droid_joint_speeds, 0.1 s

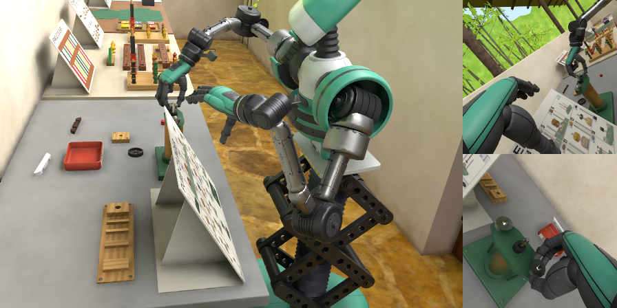R joints 131 65 -114 125 82 -57 40, 472 -161 1011, -1 1 -100, 92 40 -1, 22, tips 15 29 123, 24 66 125, 5 66 124, -9 40 63, -21 39 57. L joints 29 26 25 129 92 -94 -20, 409 206 1118, 31 -52 -80, -41 69 -60, 96, tips 15 12 123, 21 -106 124, 4 -106 125, -13 -107 122, -28 -104 102. Torso joints 231. Base. Camera 578 1174 1536, -20 -86 -46, -98 19 7

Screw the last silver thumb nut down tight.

[0.20, -0.69, -0.14, 0.03, -0.40, -1.08, 2.44, 0.92, -0.004, -0.008, 0.014, 0.000, 0.000, 0.000, 0.000, 0.000, 0.000, 0.000, 0.000, 0.000, 0.000, 0.000, 0.000, -0.01, 0.00, 0.01, 0.00, 0.01, 0.00, 0.00, 0.00, 0.000, 0.000, 0.000, 0.000, 0.000, 0.000, 0.000, 0.000, 0.000, 0.000, 0.000, 0.000, 0.000, 0.000, 0.000, 0.001, 0.000, 0.000, 0.00]
